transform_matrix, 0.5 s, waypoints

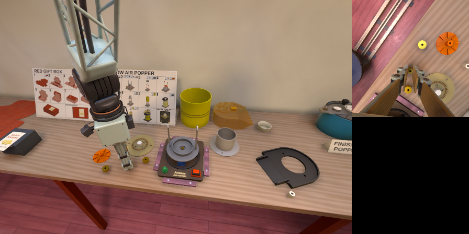R 536 604 37, 0 0 -100, 87 50 0, 13. Base. Camera 202 349 545, 77 13 -62, 14 -99 -3
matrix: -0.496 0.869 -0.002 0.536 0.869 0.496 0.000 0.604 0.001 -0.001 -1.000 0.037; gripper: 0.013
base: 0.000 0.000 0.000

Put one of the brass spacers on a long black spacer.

matrix: -0.496 0.869 -0.001 0.541 0.869 0.496 0.000 0.590 0.001 -0.001 -1.000 0.129; gripper: 0.000
